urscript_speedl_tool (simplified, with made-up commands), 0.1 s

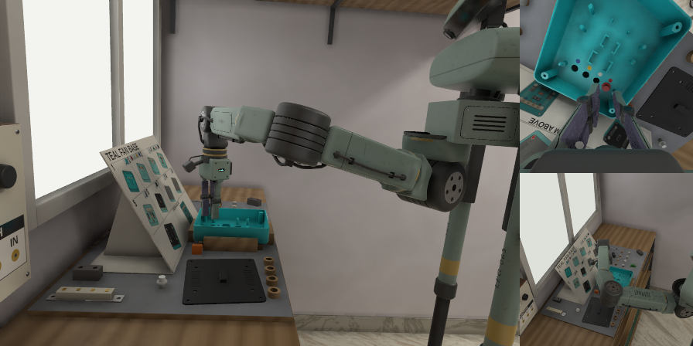R -113 284 908, -1 100 0, 56 0 -83, 22. Base. Camera 1144, 1 19 98, 100 -6 0

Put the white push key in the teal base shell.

speedl(in_tool([-0.112, 0.055, -0.009, 0.01, -0.01, -0.56]), a=5)
rq_move(209)
set_base([0.000, 0.000, 0.00])
